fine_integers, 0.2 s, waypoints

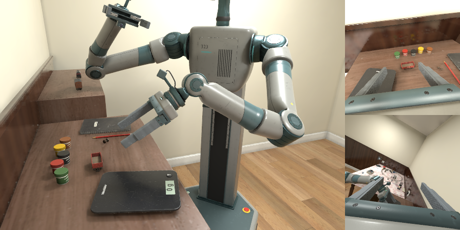R 500 -218 449, 72 69 -8, 67 -67 32, 128. L 719 -104 121, 53 -65 -54, -75 -66 6, 108. Camera 1275 323 436, -85 -40 -35, -43 90 0
50033,-21778,44928,-18017,-10951,-19077,12800,71936,-10411,12101,22240,-9649,11831,10798

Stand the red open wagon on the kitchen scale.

50017,-21790,44910,-18001,-10971,-19084,12800,73252,-16532,8514,23460,-9914,11481,10498
